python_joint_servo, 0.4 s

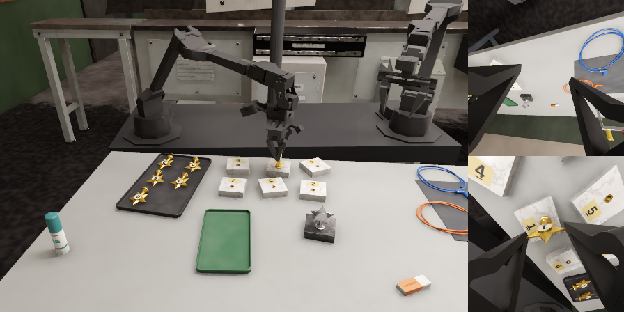R joints 54 37 62 0 82 164, 368 -51 67, 0 -2 -100, 94 -34 0, 50. L joints 37 -24 125 -1 57 2, 302 288 160, 31 -22 -93, 58 81 0, 66. Camera 1206 -180 526, -87 0 -49, 1 100 0
right.servo_j([0.940, 0.639, 1.080, -0.008, 1.437, 2.857])
right.gripper.move(0.050)
left.servo_j([0.654, -0.419, 2.189, -0.014, 0.986, 0.040])
left.gripper.move(0.066)

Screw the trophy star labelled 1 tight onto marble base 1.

right.servo_j([0.940, 0.644, 1.068, -0.008, 1.439, 2.994])
right.gripper.move(0.065)
